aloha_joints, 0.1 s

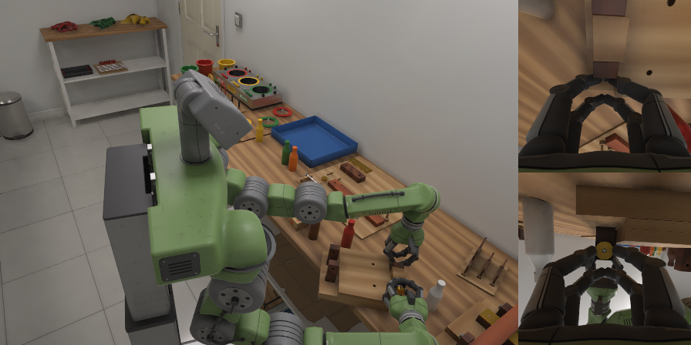R joints 24 -19 77 48 104 -109 -134, 575 -162 82, 47 81 -34, -88 47 -9, 19, tips 19 -17 145, 18 18 145, -18 5 143, -18 -5 143. L joints -25 55 26 27 55 -142 52, 633 -57 69, -1 1 -100, -89 46 1, 6, tips 18 11 144, 18 -11 145, -18 -4 146, -18 5 145. Torso joints 605. Base. Camera -41 -665 961, 25 76 -59, 96 -29 4
[-0.431, 0.962, 0.461, 0.480, 0.962, -2.470, 0.915, 0.05, 0.018, 0.011, 0.144, 0.018, -0.011, 0.145, -0.018, -0.004, 0.146, -0.018, 0.005, 0.145, 0.422, -0.340, 1.347, 0.832, 1.817, -1.901, -2.340, 0.15, 0.019, -0.017, 0.145, 0.018, 0.018, 0.145, -0.018, 0.005, 0.143, -0.018, -0.005, 0.143, 0.605, 0.000, 0.000, 0.000]

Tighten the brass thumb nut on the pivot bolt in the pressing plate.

[-0.431, 0.963, 0.461, 0.480, 0.962, -2.470, 0.915, 0.00, 0.018, -0.027, 0.116, 0.018, 0.041, 0.094, -0.018, 0.048, 0.088, -0.018, -0.047, 0.090, 0.424, -0.288, 1.349, 0.754, 1.854, -1.947, -2.226, 0.03, 0.018, 0.007, 0.133, 0.018, -0.016, 0.127, -0.018, -0.024, 0.125, -0.018, 0.023, 0.125, 0.605, 0.000, 0.000, 0.000]
